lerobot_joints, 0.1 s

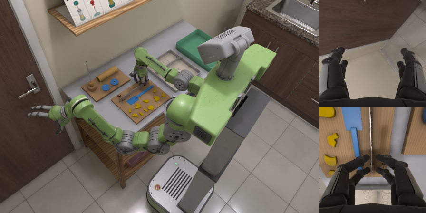R joints -3 10 56 35 44 -126 55, 586 -168 924, 0 -1 -100, 99 -12 0, 13, tips 18 -14 146, 18 15 146, -18 15 147, -18 -14 146. L joints 30 22 31 99 135 127 133, 590 493 1212, 66 38 -65, -58 -29 -76, 126, tips 18 74 147, 18 -74 147, -18 -74 147, -18 74 147. Torso joints 769. Base. Camera -123 694 2190, 31 -50 -81, -79 -61 8
{"right_j1.pos": -3.5, "right_j2.pos": 10.1, "right_j3.pos": 55.6, "right_j4.pos": 35.4, "right_j5.pos": 44.0, "right_j6.pos": -126.0, "right_j7.pos": 54.6, "right_grip.pos": 10, "right_thumb_x.pos": 18.4, "right_thumb_y.pos": -14.1, "right_thumb_z.pos": 146.2, "right_index_x.pos": 18.4, "right_index_y.pos": 14.6, "right_index_z.pos": 146.4, "right_middle_x.pos": -18.4, "right_middle_y.pos": 14.5, "right_middle_z.pos": 146.5, "right_ring_x.pos": -18.4, "right_ring_y.pos": -14.4, "right_ring_z.pos": 146.3, "left_j1.pos": 30.1, "left_j2.pos": 21.6, "left_j3.pos": 30.8, "left_j4.pos": 99.1, "left_j5.pos": 135.0, "left_j6.pos": 127.0, "left_j7.pos": 132.7, "left_grip.pos": 100, "left_thumb_x.pos": 18.4, "left_thumb_y.pos": 74.0, "left_thumb_z.pos": 146.6, "left_index_x.pos": 18.4, "left_index_y.pos": -74.1, "left_index_z.pos": 146.5, "left_middle_x.pos": -18.4, "left_middle_y.pos": -74.1, "left_middle_z.pos": 146.5, "left_ring_x.pos": -18.4, "left_ring_y.pos": 74.1, "left_ring_z.pos": 146.5, "t1.pos": 769.1, "forward.pos": 0.0, "left.pos": 0.0, "turn_left.pos": 0.0}

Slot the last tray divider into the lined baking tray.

{"right_j1.pos": -7.2, "right_j2.pos": 11.8, "right_j3.pos": 54.8, "right_j4.pos": 33.5, "right_j5.pos": 43.5, "right_j6.pos": -124.4, "right_j7.pos": 57.9, "right_grip.pos": 10, "right_thumb_x.pos": 18.4, "right_thumb_y.pos": -14.1, "right_thumb_z.pos": 146.2, "right_index_x.pos": 18.4, "right_index_y.pos": 14.7, "right_index_z.pos": 146.3, "right_middle_x.pos": -18.4, "right_middle_y.pos": 14.6, "right_middle_z.pos": 146.5, "right_ring_x.pos": -18.4, "right_ring_y.pos": -15.2, "right_ring_z.pos": 146.4, "left_j1.pos": 30.2, "left_j2.pos": 21.7, "left_j3.pos": 30.8, "left_j4.pos": 99.1, "left_j5.pos": 135.0, "left_j6.pos": 127.1, "left_j7.pos": 132.6, "left_grip.pos": 100, "left_thumb_x.pos": 18.4, "left_thumb_y.pos": 74.0, "left_thumb_z.pos": 146.6, "left_index_x.pos": 18.4, "left_index_y.pos": -74.1, "left_index_z.pos": 146.5, "left_middle_x.pos": -18.4, "left_middle_y.pos": -74.1, "left_middle_z.pos": 146.5, "left_ring_x.pos": -18.4, "left_ring_y.pos": 74.1, "left_ring_z.pos": 146.5, "t1.pos": 769.0, "forward.pos": -0.2, "left.pos": 0.1, "turn_left.pos": 0.0}
